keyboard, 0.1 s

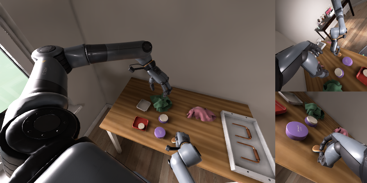R 248 702 221, 1 100 3, 36 -3 93, 0, tips 18 37 107, 25 55 108, 6 44 72, -13 41 64. L 118 419 397, 18 98 -6, -74 17 65, 65, tips 16 -6 123, 27 -87 125, 6 -88 124, -13 -40 67. Camera 721, 0 73 69, 100 0 0

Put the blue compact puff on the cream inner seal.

-
